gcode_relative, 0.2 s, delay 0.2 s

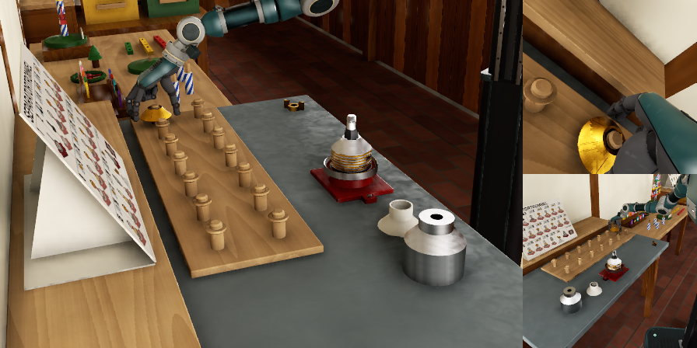R 474 -671 41, 2 -2 -100, 88 -47 3, 91, tips 15 -6 124, 24 98 125, 6 101 125, -10 40 66, -21 39 59. Base. Camera 1468 656 615, -65 -63 -42, -68 73 -4

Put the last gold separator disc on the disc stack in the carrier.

G91 G1 X-0.2 Y0.4 Z-0.2 A0.0 B0.0 C0.0 S85.9
M100 (thumb) 0.0 1.8 -0.2
M100 (index) -0.1 -2.0 0.0
M100 (middle) 0.0 -1.6 0.0
